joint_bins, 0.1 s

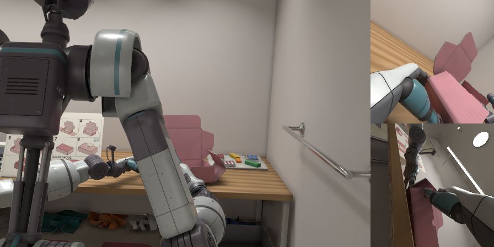R joints -9 21 16 115 -18 32 -2, 532 -380 870, 98 -16 -11, 19 70 69, 27, tips 88 109 106, 43 152 141, 7 162 149. L joints 41 19 -53 105 15 -25 90, 605 -227 839, 2 -95 -31, -100 -2 0, 113, tips 21 9 153, 30 -124 155, 6 -125 155. Torso joints 475. Base. Camera -930 -379 1329, 98 1 -17, 2 -100 3

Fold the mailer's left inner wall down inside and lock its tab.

127 140 126 129 125 125 131 60 128 128 128 128 128 128 128 128 128 128 128 128 128 128 128 128 237 128 128 128 128 128 128 128 128 128 128 128 128 128
